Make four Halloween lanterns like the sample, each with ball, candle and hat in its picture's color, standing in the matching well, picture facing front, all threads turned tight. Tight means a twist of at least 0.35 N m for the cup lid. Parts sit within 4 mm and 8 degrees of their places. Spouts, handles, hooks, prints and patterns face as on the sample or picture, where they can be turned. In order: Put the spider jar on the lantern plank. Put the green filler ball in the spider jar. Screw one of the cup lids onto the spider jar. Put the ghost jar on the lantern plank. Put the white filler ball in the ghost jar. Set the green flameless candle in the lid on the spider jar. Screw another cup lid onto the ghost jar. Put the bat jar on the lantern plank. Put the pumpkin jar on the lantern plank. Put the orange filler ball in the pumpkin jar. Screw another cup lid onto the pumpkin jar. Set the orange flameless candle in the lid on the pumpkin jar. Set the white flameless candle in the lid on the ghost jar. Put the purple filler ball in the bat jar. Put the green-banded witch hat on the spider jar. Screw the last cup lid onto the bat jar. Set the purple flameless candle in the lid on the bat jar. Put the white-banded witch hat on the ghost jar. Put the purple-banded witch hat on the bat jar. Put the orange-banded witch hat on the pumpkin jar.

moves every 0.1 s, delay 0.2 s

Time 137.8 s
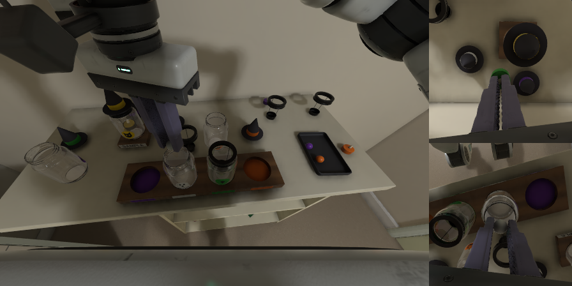C552 R477559295500600500404500529021e551505299 L438552349500600500404500474005e402502286 E500552

hold
R499510499
R499522499
R499534500
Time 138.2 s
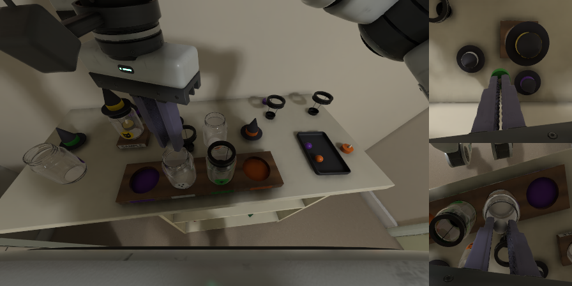C552 R477559295500600500404500529021e551506300 L438552349500600500404500474005e402502286 E500552

R499540500
R500534500
R500523500501500500504
R500511500
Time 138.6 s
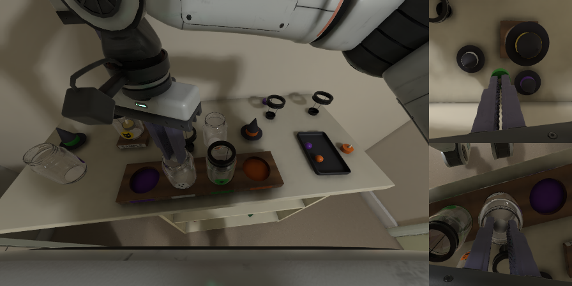C552 R477574294500600499404500529021e551514302 L438552349500600500404500474005e402502286 E500552

hold
hold
R500499500
R500494500
